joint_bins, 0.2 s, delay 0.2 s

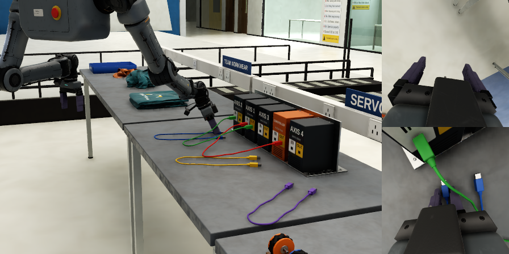R joints 29 3 -26 46 23 -65 56, 610 -255 18, 25 -34 -91, -81 -59 0, 25. L joints -30 -1 6 129 16 -99 -22, 251 301 122, 0 0 -100, 0 -100 0, 94. Torso joints 623. Base. Camera -1152 -1352 587, 79 56 -26, 57 -82 0

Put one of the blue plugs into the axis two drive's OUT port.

128 128 128 128 128 128 128 0 128 128 128 128 128 128 128 255 128 128 128 128
